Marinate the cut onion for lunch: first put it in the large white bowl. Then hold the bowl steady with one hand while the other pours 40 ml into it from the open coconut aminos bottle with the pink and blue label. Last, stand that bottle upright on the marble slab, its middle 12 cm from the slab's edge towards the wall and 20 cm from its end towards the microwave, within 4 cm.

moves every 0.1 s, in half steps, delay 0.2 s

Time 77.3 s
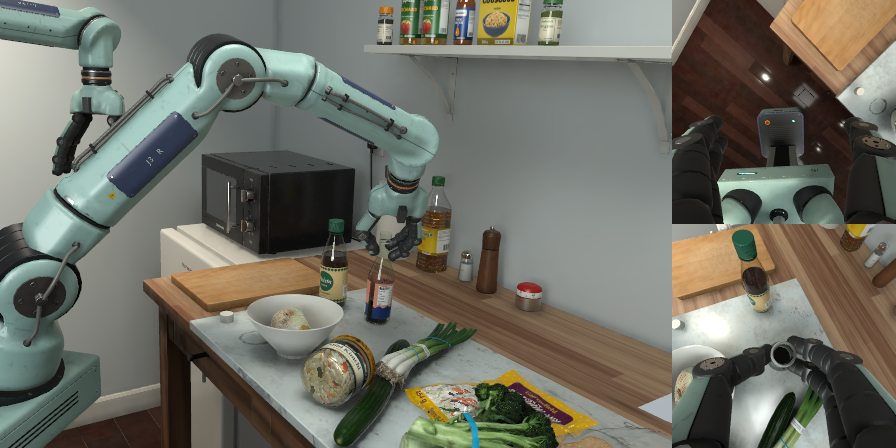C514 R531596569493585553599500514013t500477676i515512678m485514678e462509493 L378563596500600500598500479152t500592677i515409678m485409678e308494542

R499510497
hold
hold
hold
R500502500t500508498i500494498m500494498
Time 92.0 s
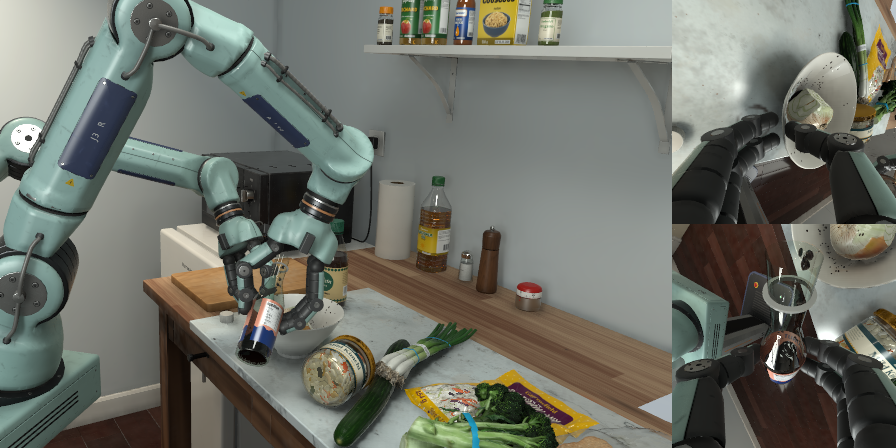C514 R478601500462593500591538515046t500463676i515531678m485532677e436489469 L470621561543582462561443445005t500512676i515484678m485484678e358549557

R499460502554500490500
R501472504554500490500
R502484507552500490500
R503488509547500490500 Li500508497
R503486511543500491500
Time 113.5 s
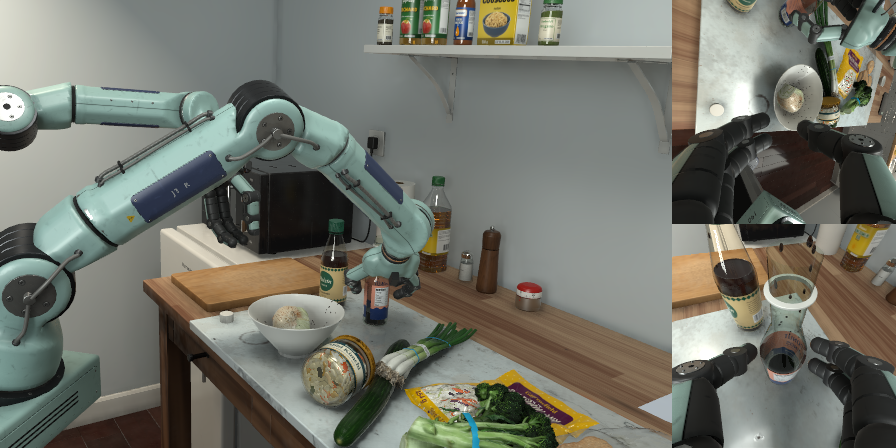C514 R530620586490568573599499514068t500453676i515544678m485544678e475524494 L458588571543582462561443445033t500529677i515472678m485473678e349535558

R509450448
R510442438
R508442437
R507446441
R505458458
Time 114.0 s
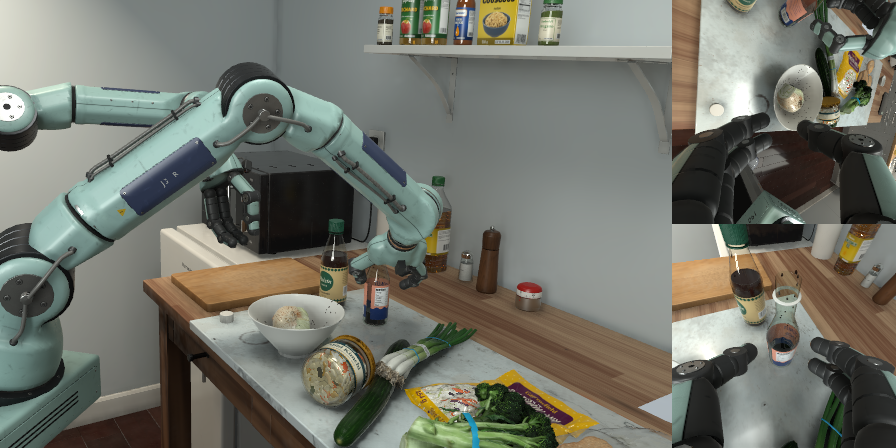C514 R532606571490568573599499514068t500453676i515544678m485544678e471516486 L458588571543582462561443445033t500529677i515472678m485473678e349535558

R504474474
R502490488
hold
hold
hold
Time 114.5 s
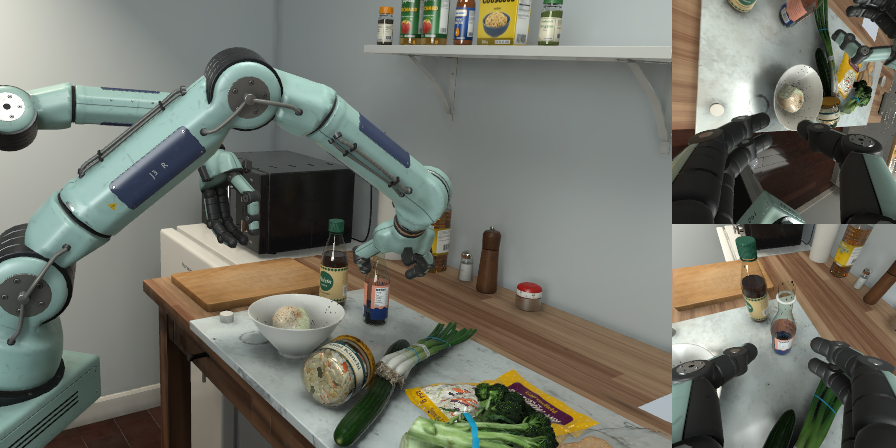C514 R533601566490568573599499514068t500453676i515544678m485544678e468513483 L458588571543582462561443445033t500529677i515472678m485473678e349535558

hold
hold
hold
hold
hold
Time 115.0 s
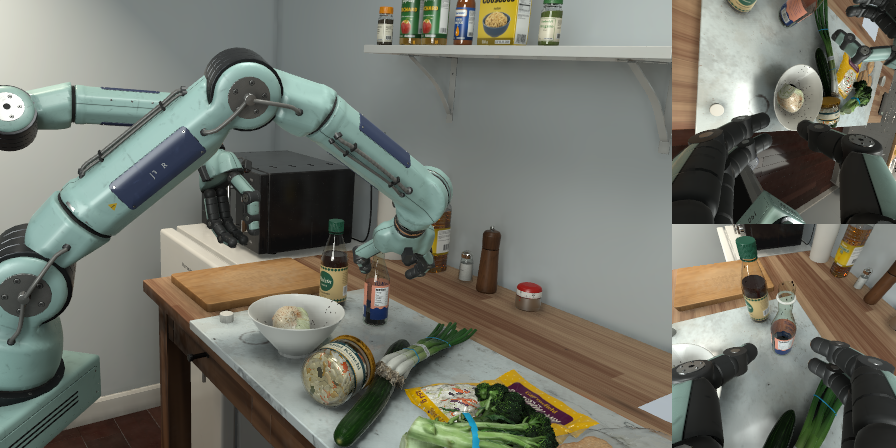C514 R533601566490568573599499514068t500453676i515544678m485544678e468513483 L458588571543582462561443445033t500529677i515472678m485473678e349535558

hold
hold
hold
hold
hold
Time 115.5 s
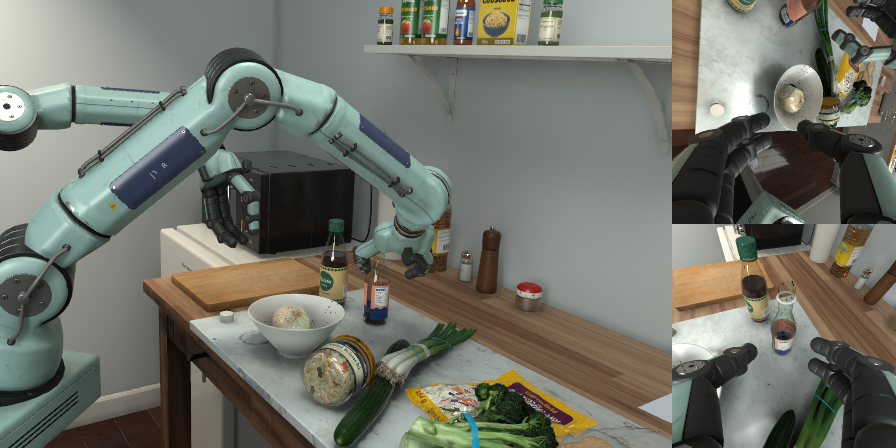C514 R533601566490568573599499514068t500453676i515544678m485544678e468513483 L458588571543582462561443445033t500529677i515472678m485473678e349535558

hold
hold
hold
hold
hold
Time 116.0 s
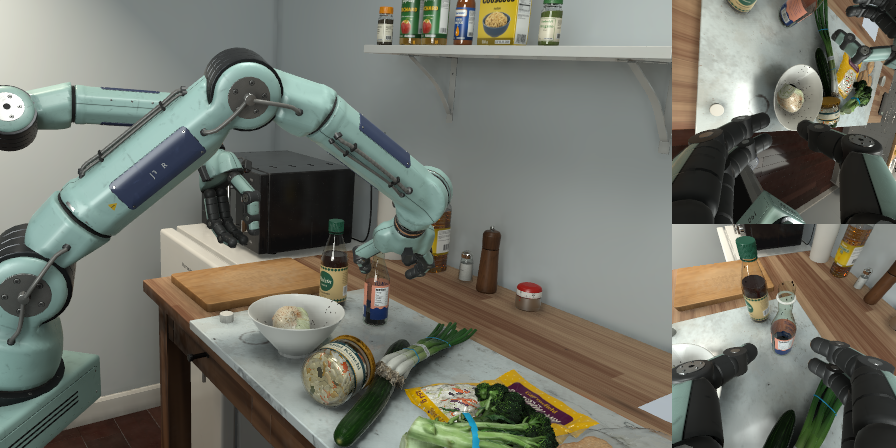C514 R533601566490568573599499514068t500453676i515544678m485544678e468513483 L458588571543582462561443445033t500529677i515472678m485473678e349535558

done
